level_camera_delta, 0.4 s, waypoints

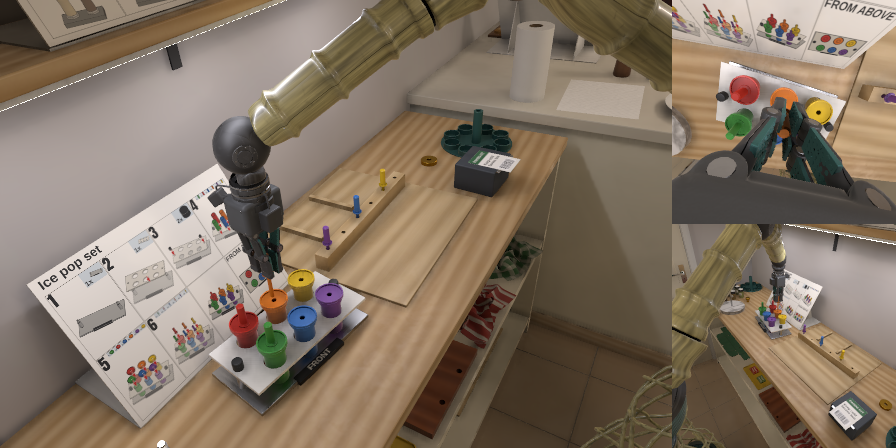R -173 569 704, -1 100 0, 65 0 76, 8. Base. Camera 1616, -5 58 82, 100 8 0

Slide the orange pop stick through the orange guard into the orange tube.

R501511500500500500492 B500500500
